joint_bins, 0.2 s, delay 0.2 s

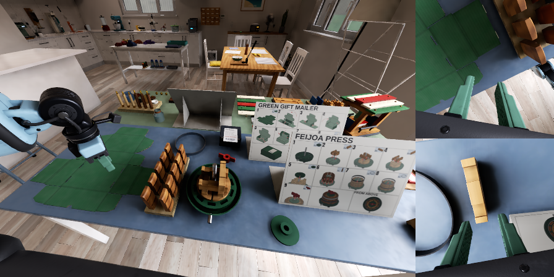R joints 109 69 -109 43 -76 77 146, 435 -717 92, -7 0 -100, -11 99 1, 38. L joints 126 73 -99 118 -86 90 2, 423 366 220, 1 0 -100, -67 -74 0, 31. Torso joints 430. Base. Camera 184 10 586, 73 9 -67, 12 -99 0

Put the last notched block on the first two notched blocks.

128 127 128 127 127 128 128 88 128 128 128 127 128 128 128 72 128 128 128 128
